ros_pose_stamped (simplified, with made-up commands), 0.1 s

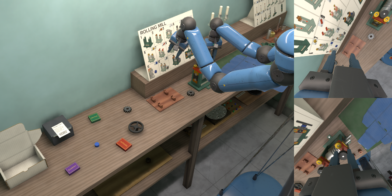R 663 -117 180, 0 0 -100, -53 -85 0, 27. L 696 176 317, 39 -2 -92, -88 -30 -36, 44. Base. Camera -272 1177 1224, 57 -48 -67, -64 -77 1
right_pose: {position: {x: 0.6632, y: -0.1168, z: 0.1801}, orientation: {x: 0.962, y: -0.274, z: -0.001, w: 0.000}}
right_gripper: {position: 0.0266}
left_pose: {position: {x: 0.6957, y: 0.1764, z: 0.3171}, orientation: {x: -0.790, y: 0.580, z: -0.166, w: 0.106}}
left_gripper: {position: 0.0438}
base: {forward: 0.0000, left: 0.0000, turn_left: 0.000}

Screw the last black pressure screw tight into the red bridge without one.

right_pose: {position: {x: 0.6636, y: -0.1167, z: 0.1808}, orientation: {x: 0.875, y: -0.483, z: -0.001, w: 0.000}}
right_gripper: {position: 0.0000}
left_pose: {position: {x: 0.6956, y: 0.1765, z: 0.3170}, orientation: {x: -0.790, y: 0.580, z: -0.166, w: 0.106}}
